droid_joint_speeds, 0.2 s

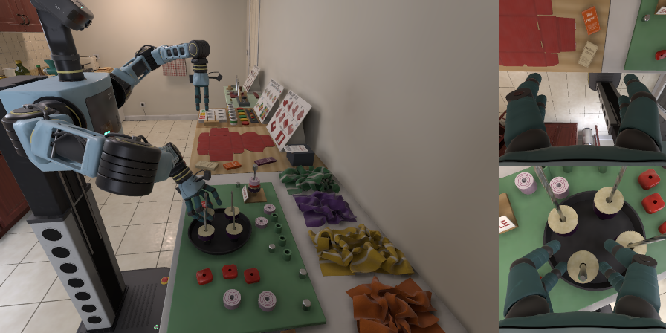R joints 90 39 -118 130 -140 87 34, 423 -157 935, 53 -22 -82, -39 -92 -1, 60, tips 19 -39 131, 19 38 131, -19 32 130, -19 -32 131. L joints 143 68 -124 113 113 -98 131, 402 305 1170, 0 0 -100, 0 -100 0, 112, tips 19 66 131, 19 -66 131, -19 -66 131, -19 66 131. Torso joints 759. Base. Camera 455 -787 1444, 13 87 -48, 99 -14 2

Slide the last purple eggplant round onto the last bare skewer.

[0.00, 0.00, 0.00, 0.00, 0.00, 0.00, 0.00, 0.44, 0.000, 0.000, 0.000, 0.000, 0.000, 0.000, 0.000, 0.022, 0.003, 0.000, -0.019, 0.000, 0.00, 0.00, 0.00, 0.00, 0.00, 0.00, 0.00, 0.00, 0.000, 0.000, 0.000, 0.000, 0.000, 0.000, 0.000, 0.000, 0.000, 0.000, 0.000, 0.000, 0.000, 0.000, 0.000, 0.00]
